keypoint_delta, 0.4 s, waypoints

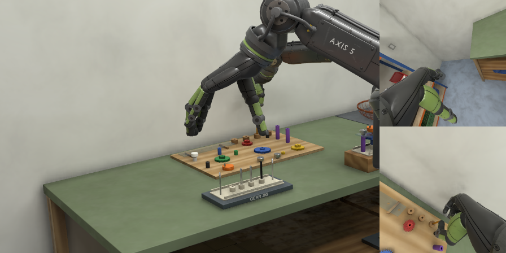R 193 537 2166, -1 100 0, -52 0 86, 10, tips 17 29 106, 18 65 108, 7 44 74, -10 41 66, -21 39 60. L 50 292 1043, 0 100 0, 94 0 -34, 96, tips 15 12 123, 21 -106 124, 4 -106 125, -13 -107 122, -28 -104 102. Base. Camera 1517, -2 26 96, 100 6 0

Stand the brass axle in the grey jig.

R513539524499500505505500498t500499500i500500500m500500500r500500500l500500500 L500500500 B500500500
